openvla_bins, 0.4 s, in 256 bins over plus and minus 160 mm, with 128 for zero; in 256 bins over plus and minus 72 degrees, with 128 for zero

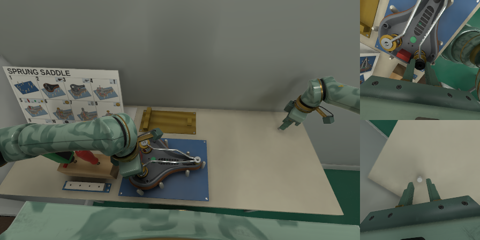R 458 17 684, -2 56 83, -63 64 -44, 33. L -133 145 495, 1 56 83, 28 79 -54, 25. Base. Camera 616, 0 -56 -83

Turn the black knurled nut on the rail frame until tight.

128 128 128 128 128 128 76 128 128 128 128 174 195 82 128 128 128
